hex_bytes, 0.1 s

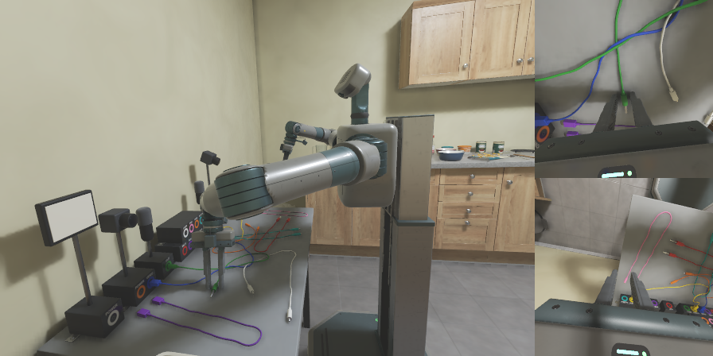R 72 279 1486, -27 96 4, -17 0 -99, 31. L -195 485 731, -1 96 -28, 100 -1 -7, 29. Base. Camera 1301, -1 20 98, 100 6 0

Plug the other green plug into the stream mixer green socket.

800800800800800800C2A7FE80280A800800800FF1800800800
